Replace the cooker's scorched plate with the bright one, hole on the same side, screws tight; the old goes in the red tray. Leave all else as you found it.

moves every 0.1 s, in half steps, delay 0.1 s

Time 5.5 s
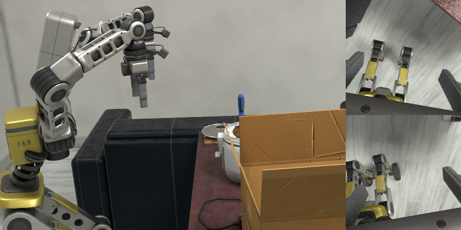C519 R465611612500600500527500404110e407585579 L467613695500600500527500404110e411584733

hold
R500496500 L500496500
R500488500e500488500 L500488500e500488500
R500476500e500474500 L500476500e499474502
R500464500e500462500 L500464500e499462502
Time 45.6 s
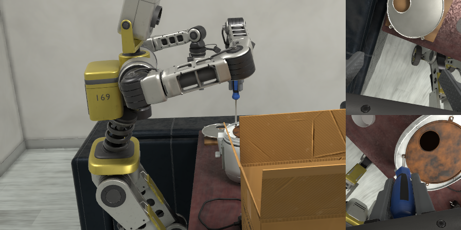C519 R544624668498600502586502448024e539582596 L516644755500600500507500400110e451605783

R499502502500508500500
R502496501499524502500
R502494501499550502500
R500496500499576502500
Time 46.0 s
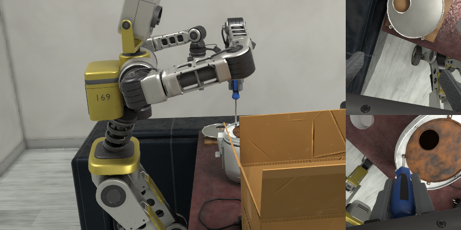C519 R544624668498600501581502442024e539582596 L516644755500600500507500400110e451605783

R500498500497596501500
R500500500497608501500
R499500502497612501500
R499500502497614501500e492474500
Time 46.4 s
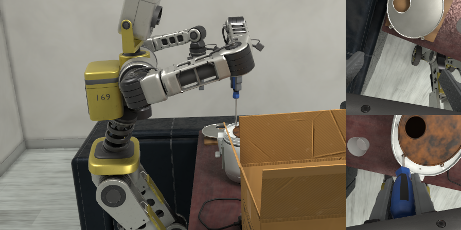C519 R544623668498600501527502404024e538579596 L516644755500600500507500400110e451605783

R502498501496614501500
R500498500496614501500
R499500502498614499500
R499500502498612499500
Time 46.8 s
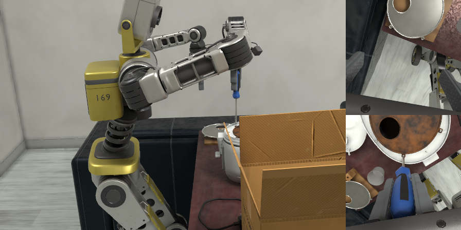C519 R544623668498600500446499416024e536574596 L516644755500600500507500400110e451605783

R500500500497612501500
R500500500496614501500e490472505
R502500501496614499500
R501498503496614499500
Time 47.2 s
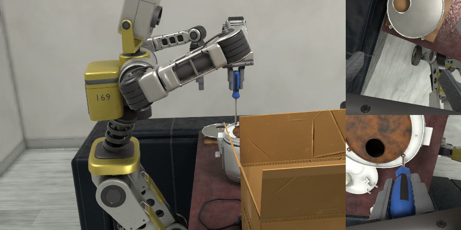C519 R544623668498600499400498495024e534568597 L516644755500600500507500400110e451605783

R499500502498614499500
R500500500496614499500
R500500500496612499500e482470509
R499500502496612499500
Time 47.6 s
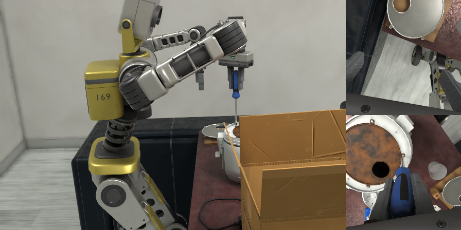C519 R544623668498600499423499564024e532564598 L516644755500600500507500400110e451605783

R497500501496614499500
R500498500496614499500
R500500500497614497500
R500500500497614497500e477466514
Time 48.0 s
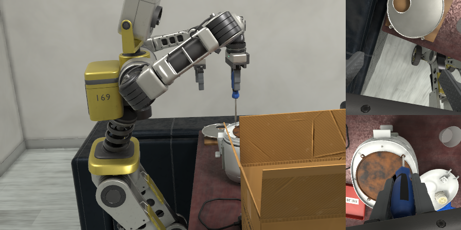C519 R544623669497600498496502600024e528558600 L516644755500600500507500400110e451605783

R499500502497612497500
R499498502498610499500
R500500500498600499500
R501502498499582497500
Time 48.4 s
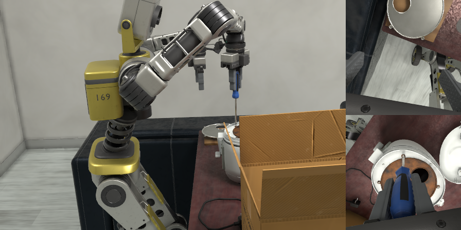C519 R544623669498600498572503570024e523551603 L516644755500600500507500400110e451605783

R500504500499548497500
R500504500
R500506500
R500508500500500500500
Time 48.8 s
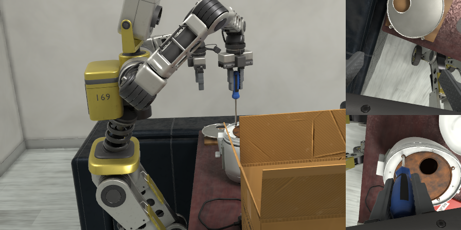C519 R544624669498600498593503537024e521548605 L516644755500600500507500400110e451605783

hold
hold
R500510500499480502500
R499510497502464501500
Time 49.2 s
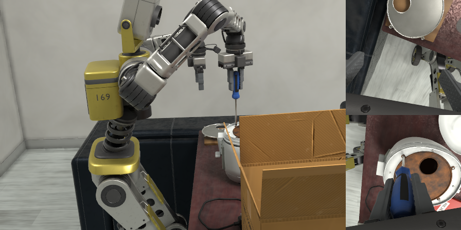C519 R544624669498600498593503536024e521548605 L516644755500600500507500400110e451605783

R494510492506472495500
R489510488509484490500
R490510491506474494500
R497510497501456498500
